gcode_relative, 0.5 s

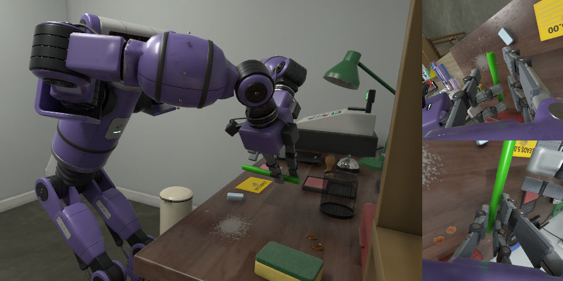R 712 -137 107, 16 55 -82, 21 79 57, 13. L 639 -78 139, -15 -55 -82, 21 79 -57, 48. Camera 838 -784 306, -42 88 -20, 90 44 4

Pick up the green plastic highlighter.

T1 G91 G1 X0.0 Y0.2 Z0.0 A0.0 B0.0 C0.0 S0.0
T2 G91 G1 X-3.7 Y-13.2 Z-18.4 A0.0 B0.0 C0.0 S35.3
